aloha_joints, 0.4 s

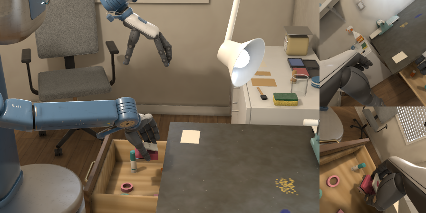R joints 14 46 -32 94 84 -59 -99, 624 -284 734, 37 9 -92, -23 97 0, 46, tips 21 33 176, 30 101 178, 6 100 178, -18 97 173, -40 99 155. L joints 67 27 -85 123 32 -98 89, 603 -21 996, 0 0 -100, -100 0 0, 136, tips 21 16 175, 30 -149 177, 6 -149 178, -18 -150 173, -40 -147 146. Torso joints 475. Camera 829 -1718 1637, -9 89 -44, 100 9 -2
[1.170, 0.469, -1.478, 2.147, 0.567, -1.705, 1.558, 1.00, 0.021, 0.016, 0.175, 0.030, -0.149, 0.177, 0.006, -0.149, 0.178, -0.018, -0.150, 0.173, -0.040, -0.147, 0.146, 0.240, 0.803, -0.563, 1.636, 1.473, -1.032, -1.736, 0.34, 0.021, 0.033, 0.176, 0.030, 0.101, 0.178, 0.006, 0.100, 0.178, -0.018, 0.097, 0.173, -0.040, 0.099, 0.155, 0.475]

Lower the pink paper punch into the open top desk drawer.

[1.170, 0.469, -1.479, 2.149, 0.566, -1.706, 1.559, 1.00, 0.021, 0.016, 0.175, 0.030, -0.149, 0.177, 0.006, -0.149, 0.178, -0.018, -0.150, 0.173, -0.040, -0.147, 0.146, 0.236, 0.788, -0.569, 1.606, 1.467, -1.020, -1.762, 0.23, 0.021, 0.065, 0.168, 0.029, 0.081, 0.173, 0.006, 0.091, 0.175, -0.017, 0.092, 0.172, -0.039, 0.099, 0.155, 0.475]
